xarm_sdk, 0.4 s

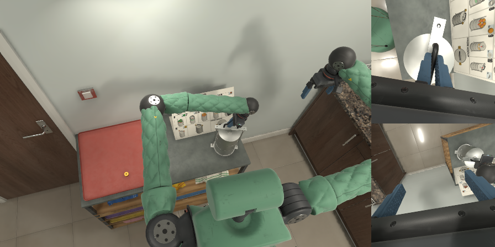R 474 -510 694, 0 0 -100, 0 100 0, 110. L 614 -234 291, 10 33 -94, 96 -29 0, 9. Base. Camera -71 227 1611, 49 -14 -86, -23 -97 3
right.set_servo_cartesian([474.0, -509.5, 694.2, 180.0, 0.1, -180.0])
right.set_gripper_position(850)
left.set_servo_cartesian([614.3, -234.0, 291.5, -179.9, -19.9, 73.1])
left.set_gripper_position(69)
base.move(0.0, 0.0, 0.0)

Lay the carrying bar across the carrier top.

right.set_servo_cartesian([474.0, -510.0, 694.1, 179.9, 0.1, -180.0])
left.set_servo_cartesian([613.5, -234.6, 281.4, -179.9, -19.8, 73.1])
left.set_gripper_position(0)
base.move(0.0, 0.1, 0.0)
